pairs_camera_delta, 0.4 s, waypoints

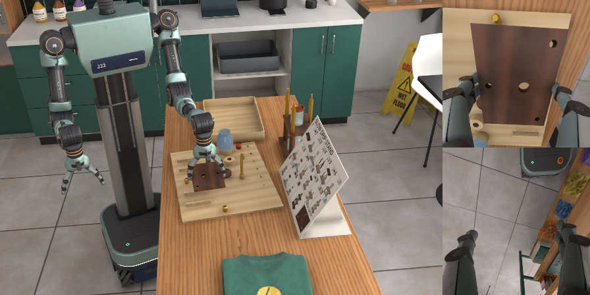R -535 148 1839, 4 83 55, 91 -26 32, 126, tips 0 -75 146, 12 74 147, -12 74 147. L -58 107 1877, 5 85 52, -98 14 -12, 116, tips 0 67 146, 12 -66 148, -12 -66 147. Base. Camera 1230, -4 -83 -55

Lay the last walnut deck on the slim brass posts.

R: position x=+1 y=+0 z=+0 rotation rx=-0.1 ry=+0.0 rz=+0.1 | L: position x=+105 y=-109 z=+19 rotation rx=-3.2 ry=+2.5 rz=-1.1 grip=-15 thumb thumb_x=+0 thumb_y=-30 thumb_z=+2 index index_x=+0 index_y=+23 index_z=+3 middle middle_x=+0 middle_y=+25 middle_z=+3 | base forward=+0 left=+0 turn_left=+0.0
